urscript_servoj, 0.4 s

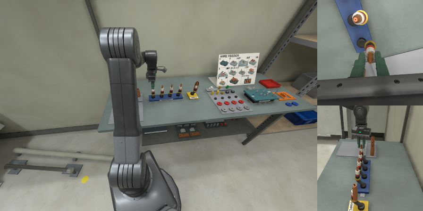R joints 30 40 67 0 73 94, 522 -339 145, 0 0 -100, -83 56 0, 20. Torso joints 431. Base. Camera -97 -42 620, 62 -35 -70, -49 -87 0
servoj([0.5193, 0.6914, 1.1638, 0.0000, 1.2827, 1.6406])
rq_move(209)
set_torso([0.431])
set_base([0.000, 0.000, 0.0000])

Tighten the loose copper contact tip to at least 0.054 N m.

servoj([0.5200, 0.6928, 1.1605, 0.0016, 1.2883, 0.7287])
set_base([0.000, 0.000, 0.0001])
